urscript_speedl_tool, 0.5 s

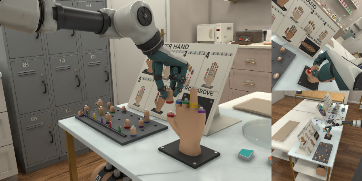R 82 176 672, 2 100 -2, 83 -1 55, 13, tips 14 33 124, 24 60 125, 7 62 125, -10 43 56, -22 42 51. Base. Camera 331, -1 24 97, 100 5 0

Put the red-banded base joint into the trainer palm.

speedl(in_tool([-0.005, 0.001, 0.005, 0.00, 0.00, -0.01]), a=5)
rq_move(255)
set_thumb([0.000, 0.000, 0.000])
set_index([0.000, 0.000, 0.000])
set_middle([0.000, 0.000, 0.000])
set_ring([0.000, 0.000, 0.000])
set_little([0.000, 0.000, 0.000])
set_base([0.000, 0.000, 0.000])
